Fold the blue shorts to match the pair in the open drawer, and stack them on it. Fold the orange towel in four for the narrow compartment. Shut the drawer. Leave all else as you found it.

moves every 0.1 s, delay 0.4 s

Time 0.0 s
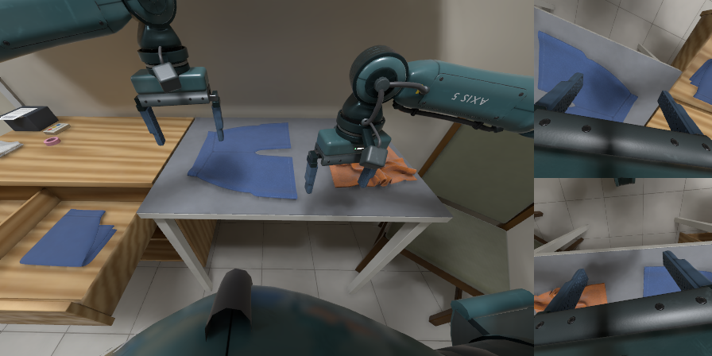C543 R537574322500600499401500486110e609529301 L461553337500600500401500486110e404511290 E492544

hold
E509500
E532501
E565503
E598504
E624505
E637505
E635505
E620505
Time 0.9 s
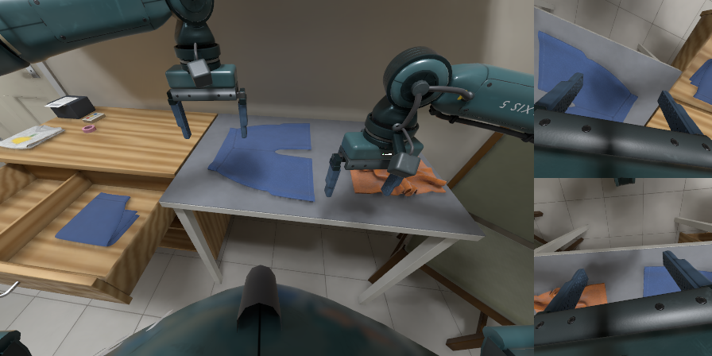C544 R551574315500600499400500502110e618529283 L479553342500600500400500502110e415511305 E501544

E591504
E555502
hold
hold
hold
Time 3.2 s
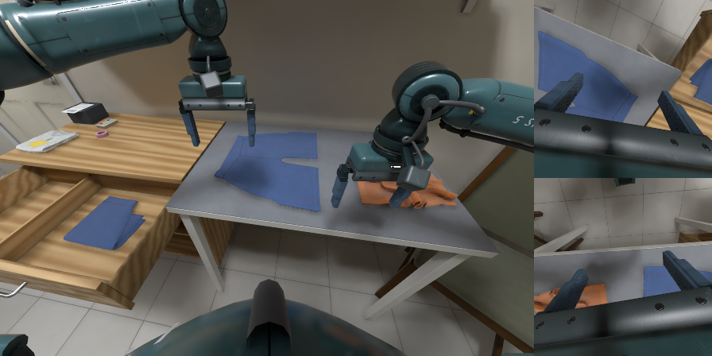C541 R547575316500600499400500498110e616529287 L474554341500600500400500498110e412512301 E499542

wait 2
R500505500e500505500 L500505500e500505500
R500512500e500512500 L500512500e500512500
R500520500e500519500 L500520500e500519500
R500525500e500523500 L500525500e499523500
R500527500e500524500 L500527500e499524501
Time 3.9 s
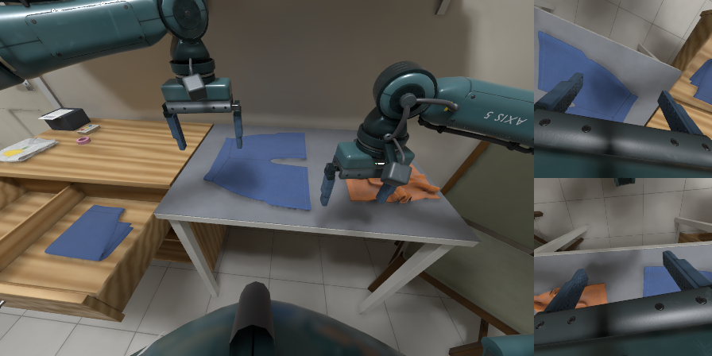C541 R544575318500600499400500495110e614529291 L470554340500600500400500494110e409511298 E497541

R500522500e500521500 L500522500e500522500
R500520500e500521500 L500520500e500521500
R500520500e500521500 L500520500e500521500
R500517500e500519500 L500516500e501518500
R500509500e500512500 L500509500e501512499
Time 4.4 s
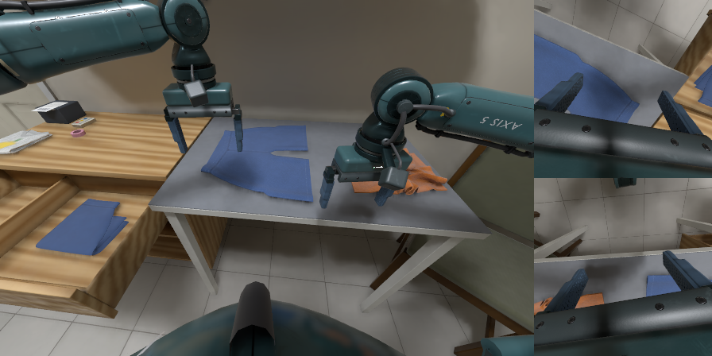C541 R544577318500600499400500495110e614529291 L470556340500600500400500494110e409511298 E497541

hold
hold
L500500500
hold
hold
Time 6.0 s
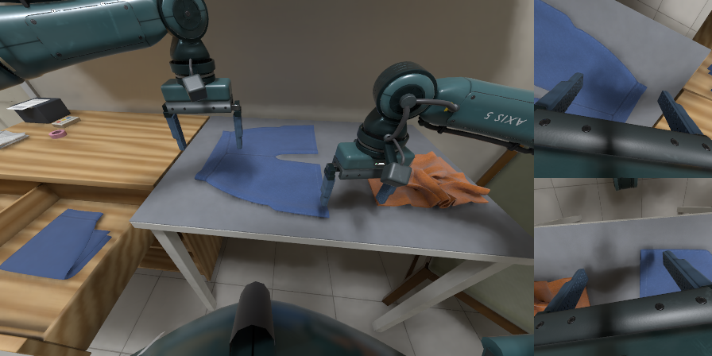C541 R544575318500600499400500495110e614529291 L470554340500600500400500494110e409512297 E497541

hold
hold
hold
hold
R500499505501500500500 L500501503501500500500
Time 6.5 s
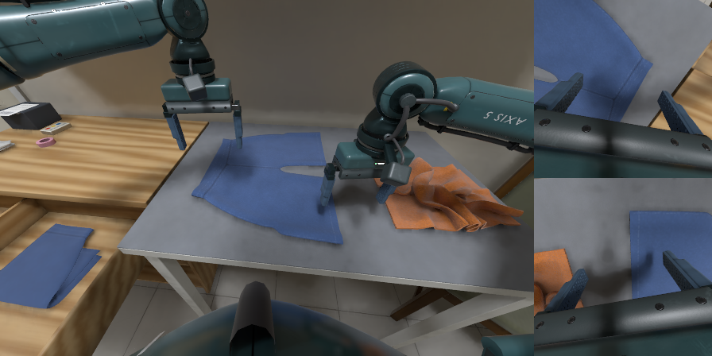C541 R544575318500600499400500495110e614529291 L470554340500600499400500494110e409512297 E497541

R499498511502501500493 L499503507502501500494
R498497520503501500500 L499506513503501500500
R498497529505501500487 L499508518505501500490
R498497537507502500500 L498509522507502500500
R497496542508502500493 L497510526508502500493
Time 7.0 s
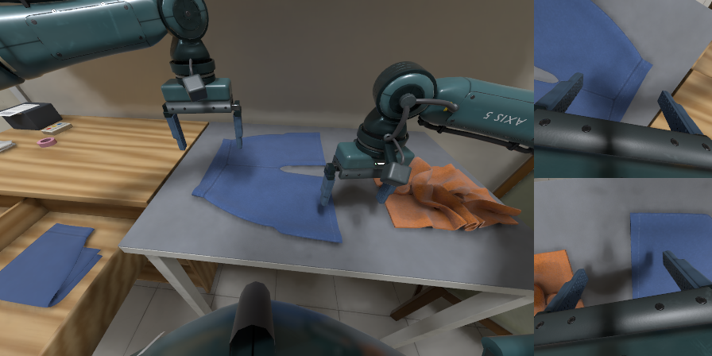C541 R544575319500600500400500495110e614529291 L470554341500600500400500494110e409512298 E497541

R497496544508502500500 L497511527508502500500
R497497545508502500493 L498512528508502500494
R498498546508502500500e486496511 L498512528508502500500
R498498545508502500494 L498511528508502500493
R498498545509502500500 L498511528508502499500e503505503
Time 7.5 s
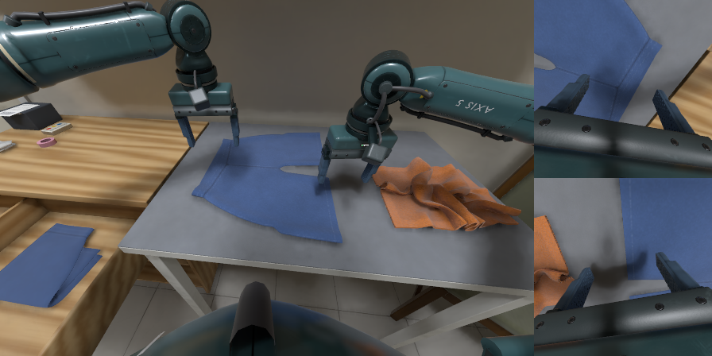C541 R543573333500600508400500498091e610529296 L469558349500600509400500497093e410514299 E497541

R498499545509502500493 L497511528508502499494
R498499545508502500500 L497510528508502500500
R498499545508502500494 L498511527508502500493
R498500545509502500500 L498512527508502500500
R498502545509502499494 L497511528509502500494
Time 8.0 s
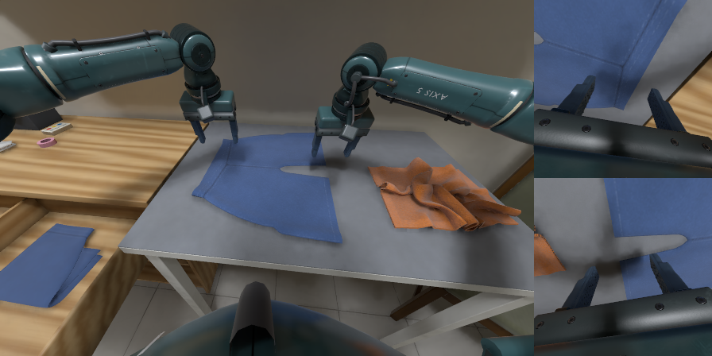C541 R542572360500597524400500502075e602528302 L468565366501597524400501501077e412518301 E497541

R498504545509502499500 L498510528509503500500
R498506545509502500494 L498510527508503500493
R499508544509502500500 L498510527508502500500e507508504
R499509542508502499496 L498510526508502499496e508506505
R499508538507501499500 L498509524507502499500
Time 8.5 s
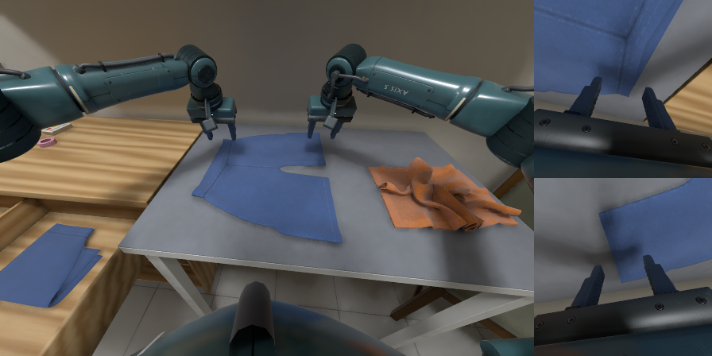C541 R541572384502593537400500506056e591529309 L467571381503592538400501505058e415523304 E497541

R498507533507501500500 L498508520506501500500
R499505524505501500500 L499505514505501500500
R499503515503501500500 L500503509
R500501507502500500500
R500501502 L501500501501500500497
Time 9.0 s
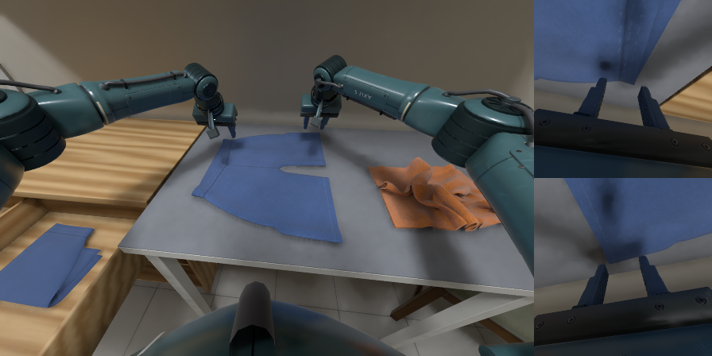C541 R540577407505587550400500509046e576533315 L466577395505586551400501509047e419528306 E497541

L500500500501500500497
hold
hold
hold
R500503502 L501503503
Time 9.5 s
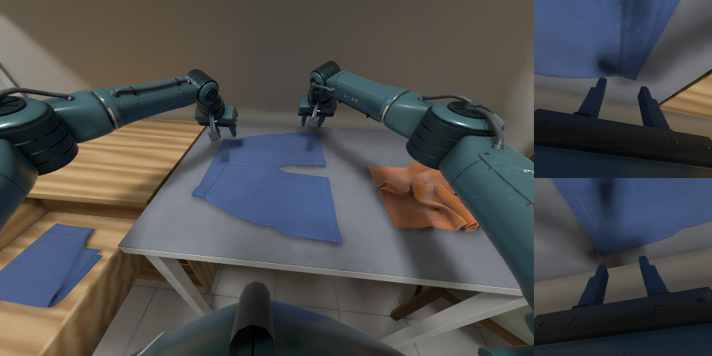C541 R540578414505584554400500510046e569535316 L465578400506584555401500510046e420530307 E497541

R500507504 L502506506
R500512505 L504510508
R500513505 L505512509
R500513505 L504512508
R500512504 L502511505
R500510501 L501509502
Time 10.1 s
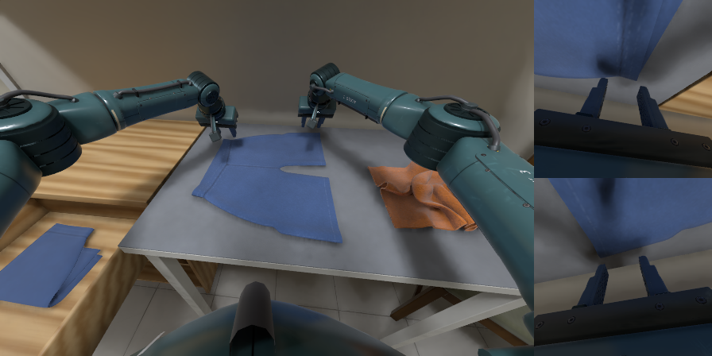C541 R540580415505584554400500510046e568536316 L466580401506583555401500510044e422531308 E497541

R500508500 L501508501
R501508500 L500508500
R499507500 L500507500
R499505500 L500505500
hold
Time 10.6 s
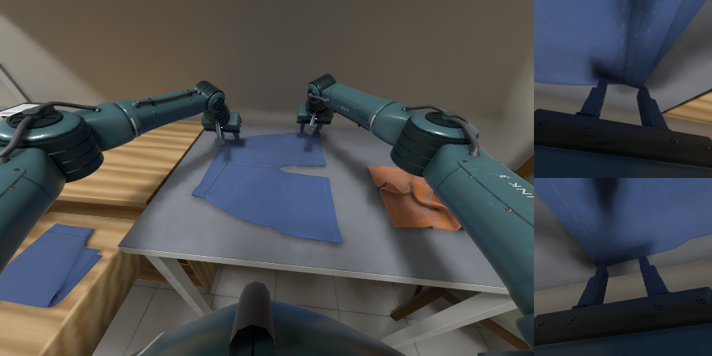C541 R540586417505584554400500510046e565539317 L467586404506583555401500510044e426535309 E497541

R501501500 L500501500
R500500500500500500497
hold
R500500500
hold
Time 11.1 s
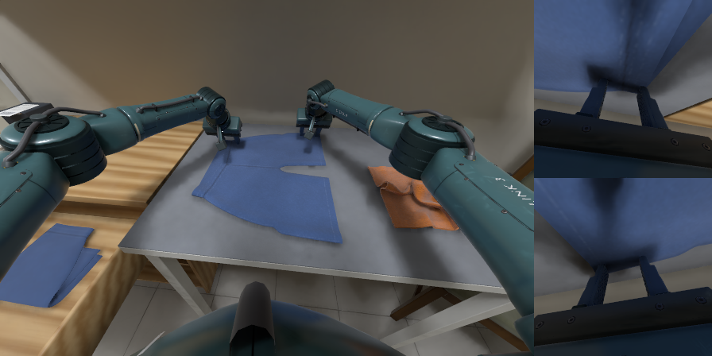C541 R540590417505584554400500510046e564541317 L467589404506583555401500510044e426537309 E497541

hold
R500501500 L500502500
R500503501500500500503 L500503500
R500503501500500500503 L500503500
hold
R500500500500500500497
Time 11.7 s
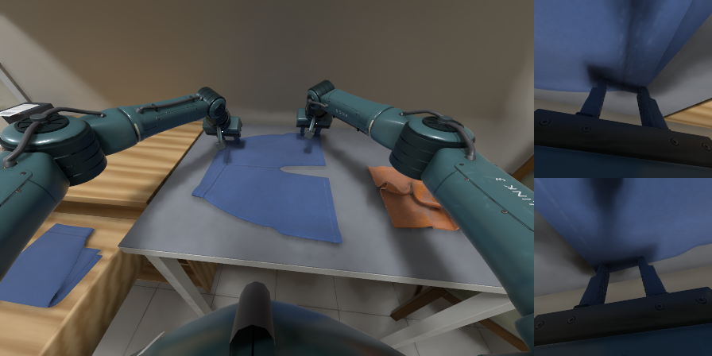C541 R540590417505584554400500510043e564541317 L467589404506583555401500510044e426537309 E497541

hold
hold
hold
R499501500500500500497 L501503500499500500496
R498502500500500500492 L502503500499500500490
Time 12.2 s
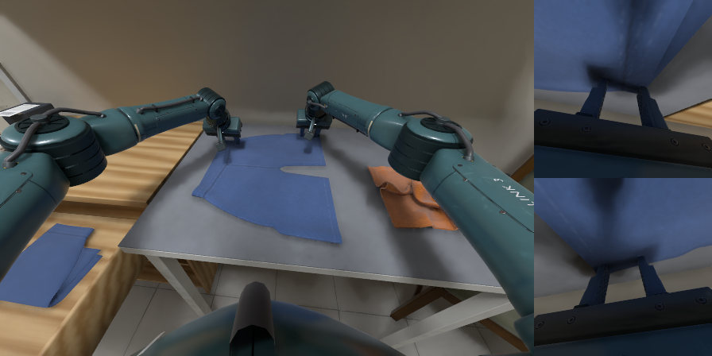C541 R540590417505584554400500510043e564541317 L467589404506583555401500510044e426537309 E497541

R498502501
R498501501500500500495 L503502500500500500490
L504502500500500500490
R498501500500500500495 L503502500500500500490
R497501500 L503502499
R497501501500500500495 L502503500499500500495
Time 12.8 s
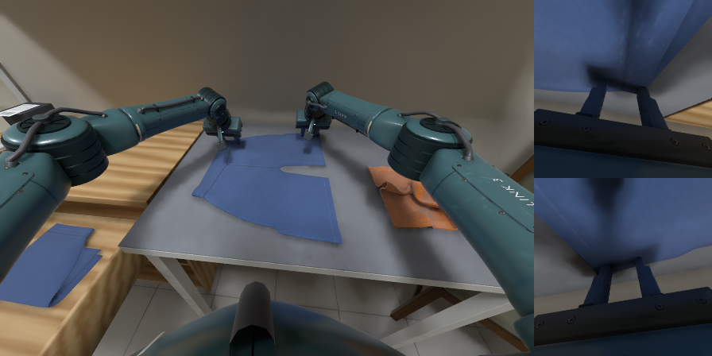C541 R539590417505584555400500510035e564541317 L468589404505583555401500510043e427537309 E497541

L502503500
R498501501500500500494 L503502500500500499495
R498501500 L503502500
R498501500500500500496 L503503500500500500495
hold
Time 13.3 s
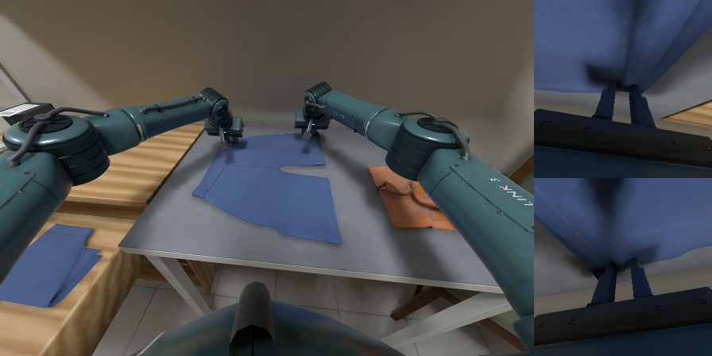C541 R538590417505583555400500510020e563541317 L469589404505583555400499510020e428537310 E497541

R498501501500500500496 L503502500499501500496
R498501501
R498501501499500500495 L503503500
R498501501499500500495
R498501500500500500500 L503503500
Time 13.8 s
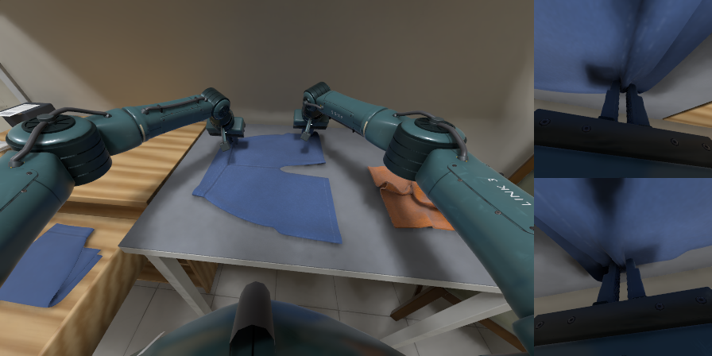C541 R537590417505583555400500510011e562541317 L470589404505583555400500509011e428537310 E497541

R498501500
hold
hold
hold
hold
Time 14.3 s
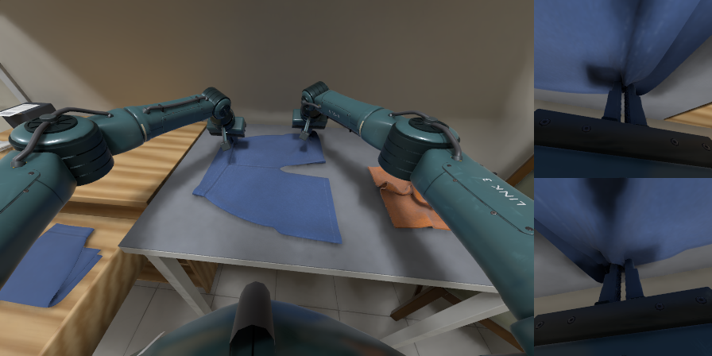C541 R536590417506584554400500510008e560541317 L471589404505584555401500510007e429537310 E497541

R500496500 L501499499
R500491500 L501495499
R500484499 L501490499
R500479497 L500486499
R500474495 L499483498500500500495e497488498
R500471492 L499482496
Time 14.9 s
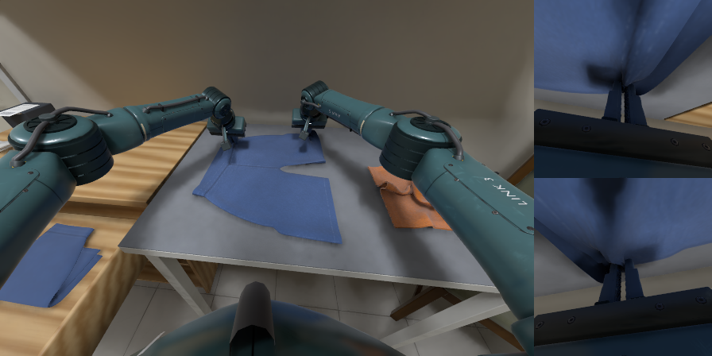C541 R536589417506584555400500510008e560541317 L471588404506584554401500510006e429537310 E497541

R499470489 L499480493
R499470486 L499481491
R499472483 L499481490
R499473481 L498483488
R498474478 L499483486
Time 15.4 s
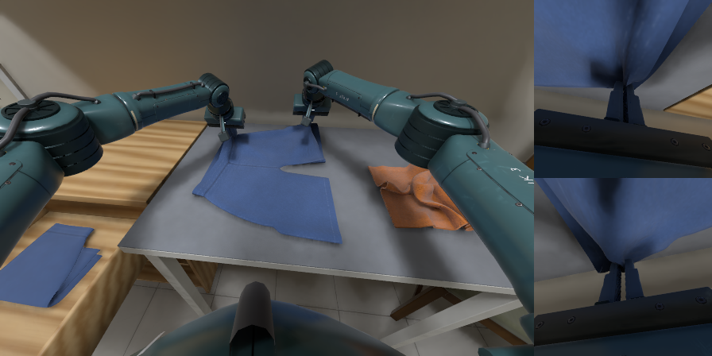C541 R536576414505584555400500510008e564535317 L471580402506584554401500511003e427532309 E497541

R497475476 L498485485
R497478474 L498485484
R497479472 L498486482
R497481469 L499487481e486488492
R497483468 L498489480e487487492
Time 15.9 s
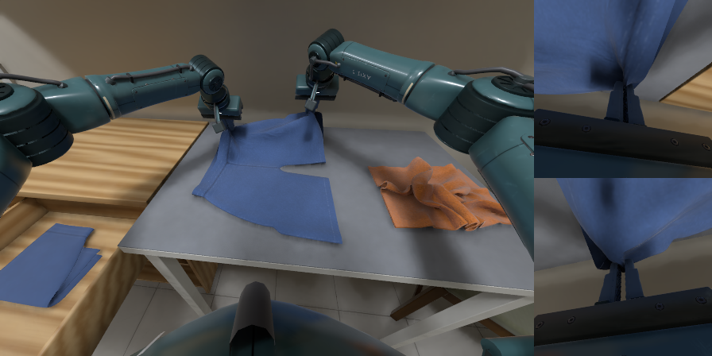C541 R535561404506583555400500510008e575526314 L470570396506584555401500511003e421526307 E497541

R497485466 L497491479
R496487465 L498493478
R496490465 L498493478
R497492465 L498494478
R497495468 L498496480
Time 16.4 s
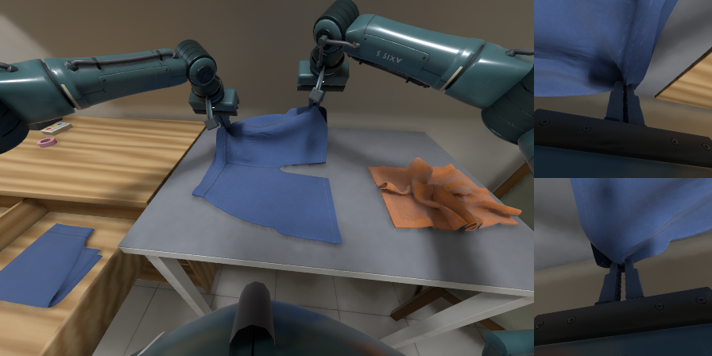C541 R533551388506583555400500510008e585520309 L469563386505583555401500511003e414520303 E497541

R497497473 L498498483
R498498481 L499499488
R498499488 L499499492
R499500494
hold
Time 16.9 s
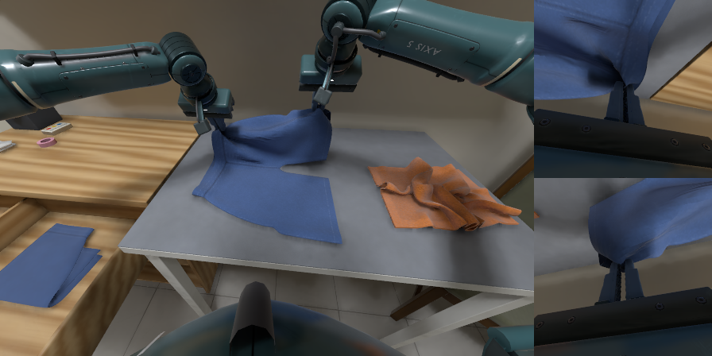C541 R531546370506583555400500510008e593517305 L468560374505583555401499511003e406518298 E497541

hold
hold
hold
hold
hold
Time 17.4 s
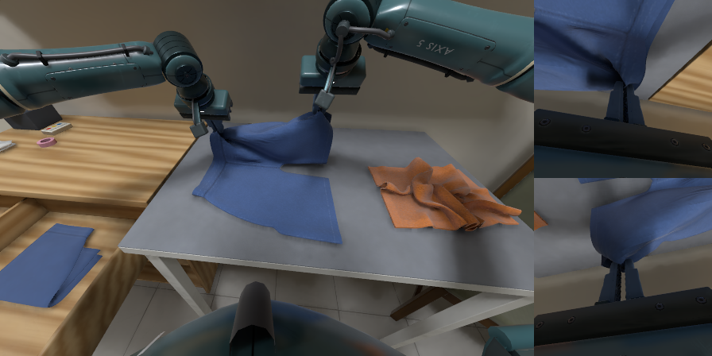C541 R531545365506584554400500510008e594516303 L468560371505584555401500511003e404517297 E497541

hold
hold
hold
hold
hold
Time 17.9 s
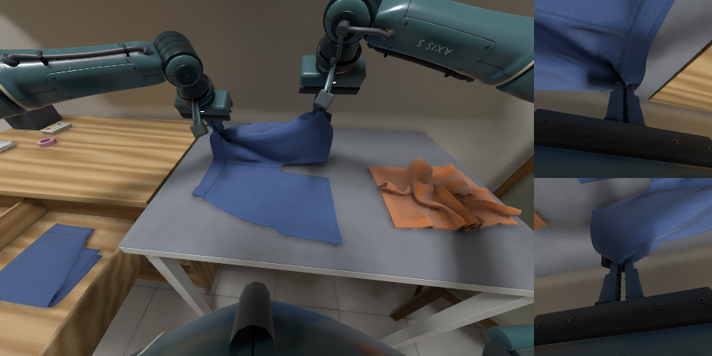C541 R531545365506584554400500510008e594516304 L468560371505584555401500511003e404517297 E497541

hold
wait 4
R500500497 L500500498
R499500493 L500500495499499500500
R499500487499500500500 L499499492
R498500482 L498499489499500500500
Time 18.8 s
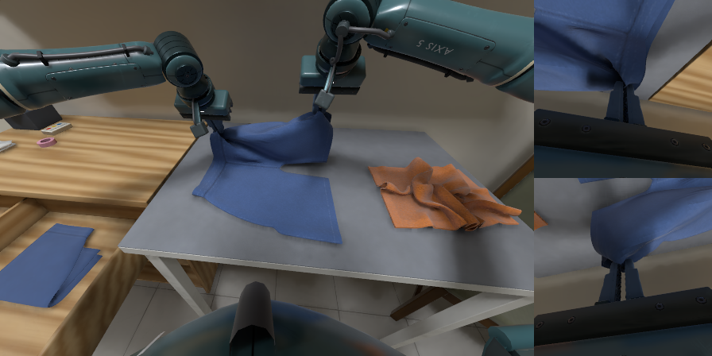C541 R531545365506584554400500510008e594516304 L468560371505584555401500511003e404517297 E497541

R497501476498500501500 L498501485498500500500e493496494
R497503472497500501500 L498502482497500500500
R497505470497500500500 L499503481497500500500
R497507470497500500500 L498504481497500500500
R497509470497500500500e504497496 L498505481497500500500
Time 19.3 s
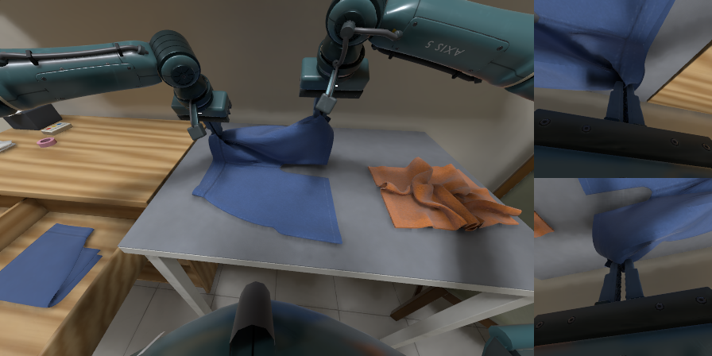C541 R530546358505584553400500510008e595516303 L467560367505584553401500510003e402517296 E497541

R497511471497500500500 L498505482497500500500
R497512471497500500500 L498507482497500500500
R497513473497500500500 L498508483497500501500
R497515474497500500500 L498509484497500501500
R497516476497500501500 L499510484497500500500
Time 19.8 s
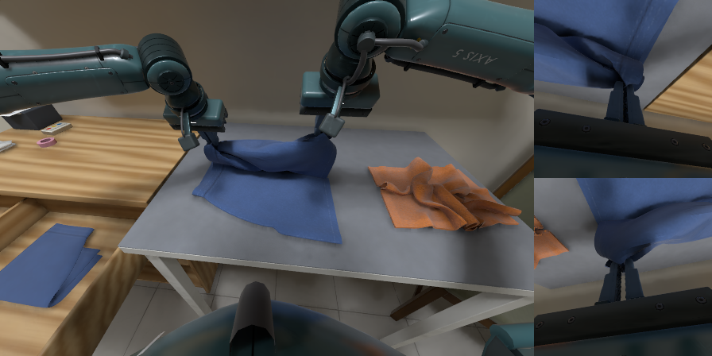C541 R529549342505587549400500510008e598515301 L466562357505587549401500510003e398516293 E497541

R498518477497500501500 L499511485497500500500
R498519478497500500500 L499511487497500500500e496500497
R498520480497500500500 L498512488497500500500
R498521482497500500500 L498513488497500500500
R498522484497500500500 L499514490497500500500
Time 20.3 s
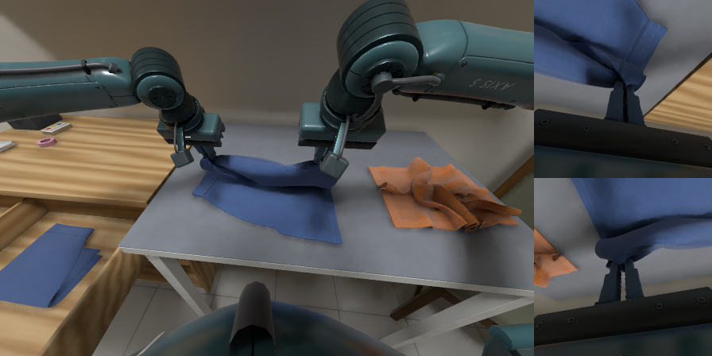C541 R527556329504589545400500510008e599516300 L465566349505589545401500510003e395518291 E497541

R498522486497500500500 L500514491497500501500
R499523488497500500500 L499514492
R499524490497500501500 L499514493498500500500
R499524492497500501500e500509502 L499514495497500500500
R499522495498500500500 L500514497497500500500
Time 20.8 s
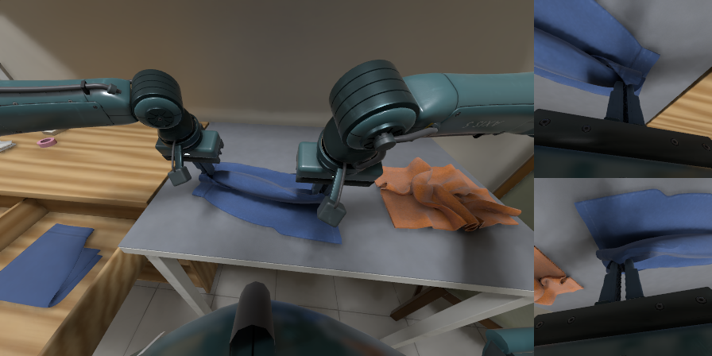C541 R526568318504591540400500510008e599520302 L465573342504592540401500510003e393519290 E497541

R500519497498500500500 L500512498498500500500
R500516498498500500500 L500509499
R500512499 L500507499499500500500
R500507499499500500500 L500505500
R500503500
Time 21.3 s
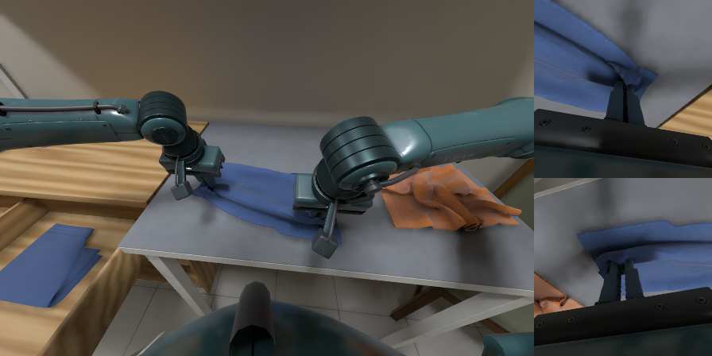C541 R526581313504593536400500510008e598525304 L464581339504593536401500510003e393522290 E497541

hold
hold
hold
R501499499500500500510 L499499499500499500511
R502498498500500500522 L498498498500499500523
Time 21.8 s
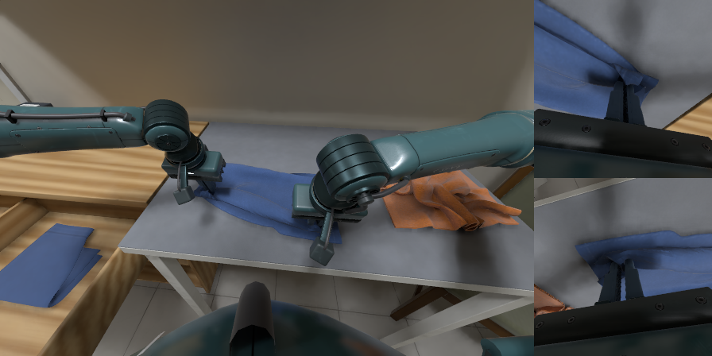C541 R526585313504594534401500510008e598529305 L464584339504594534401500511003e393524291 E497541

R503496498 L497496498
R503496498500500500512 L496496498500500500514
R502496499 L497496499
R502495499 L498495500
R502493500 L498493500
R502490500500500500503 L499491500500500500504e500493498
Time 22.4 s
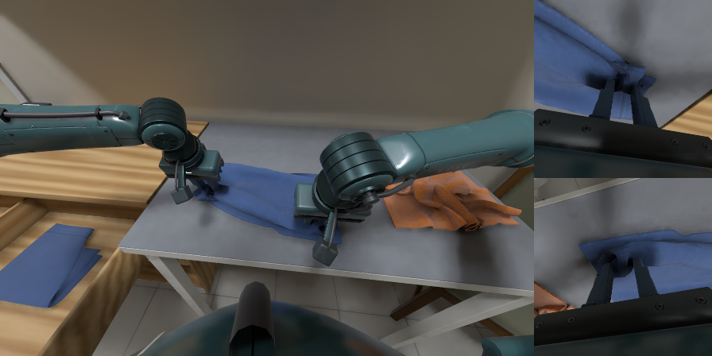C541 R527584312504594534401500510034e599528304 L463582338504594535400500510029e392524290 E497541

R503485500 L498487500
R504480499 L497482500500500501504
R506478499 L495479500
R507478499500500500506 L494479500500500500504
R509481500 L492482501
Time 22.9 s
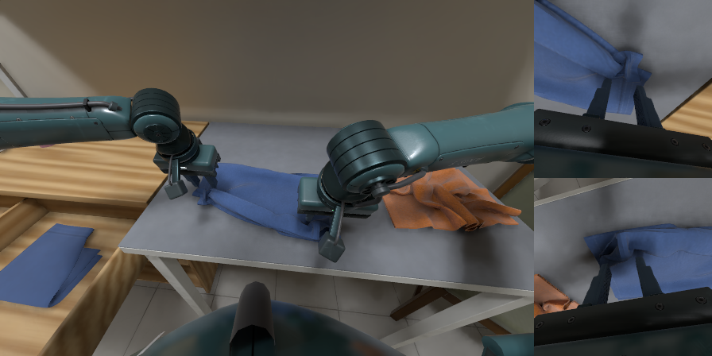C541 R528580312504594534401500510037e600527303 L462579338504594534400500510034e391522289 E497541

R510483501500500500503 L491484502500500500504
R512485504 L490486503499500500500
R514486507499500500504 L487487504499500500504
R516487509 L485488506499500500500
R518487511499500500504 L483488508499500500505
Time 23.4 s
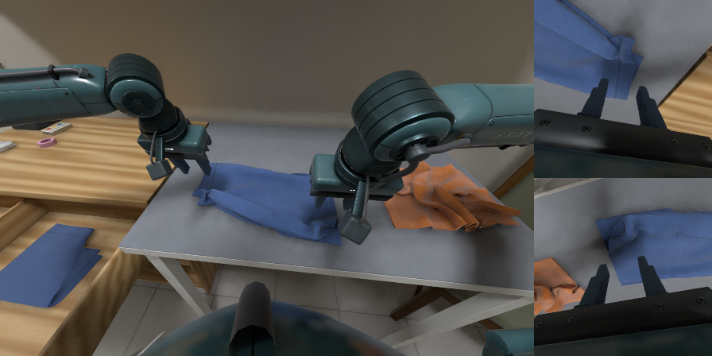C541 R532569312503594534400500510046e604522299 L459568338504594535400500510046e390518286 E497541

R520488514498500500500 L481489509498500501500
R522491516498500500504 L480491509498500501504e496496493
R522494516498500500500 L479493510
R521495516 L480494510499500500500
R516496513499500500500 L484497508
